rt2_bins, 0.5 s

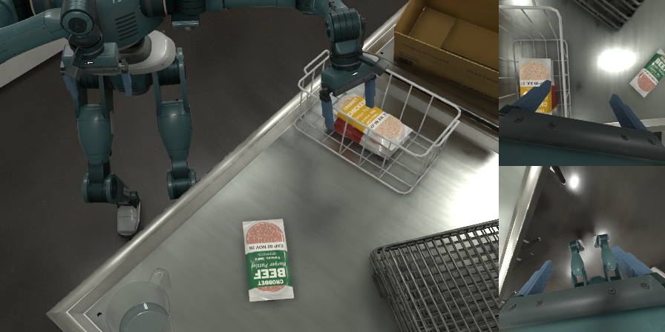R 352 21 236, 0 0 -100, 0 -100 0, 110. L 431 581 209, 29 15 -94, 50 -87 1, 110. Camera 1237 289 1088, -61 5 -79, 7 100 1

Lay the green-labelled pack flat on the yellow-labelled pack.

0 128 128 128 128 128 128 0 193 68 101 130 126 92 0
